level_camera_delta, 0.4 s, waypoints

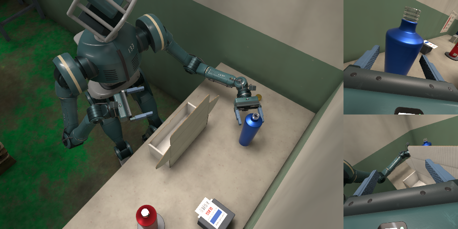R -130 929 658, 94 7 34, 32 19 -93, 110. L 348 1107 660, 10 10 -99, -99 0 -10, 96. Base. Camera 2077, -2 84 54, 100 2 0

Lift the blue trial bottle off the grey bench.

R500500500 L501502483500500500500 B500500500
